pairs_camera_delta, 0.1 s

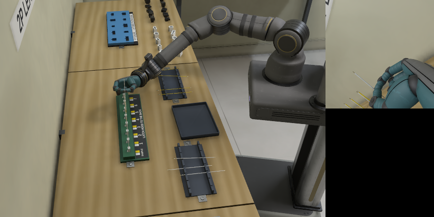R -125 -51 1205, 12 50 -85, -99 12 -7, 0, tips 15 34 90, 17 42 92, 5 37 54. Base. Camera 1647, 0 -78 -63

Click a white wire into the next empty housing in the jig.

position x=+0 y=+2 z=+1 rotation rx=+1.0 ry=+0.0 rz=+0.0 thumb thumb_x=+0 thumb_y=+4 thumb_z=-2 index index_x=+0 index_y=-3 index_z=-2 middle middle_x=+0 middle_y=+0 middle_z=+0 | base forward=+0 left=+0 turn_left=+0.0
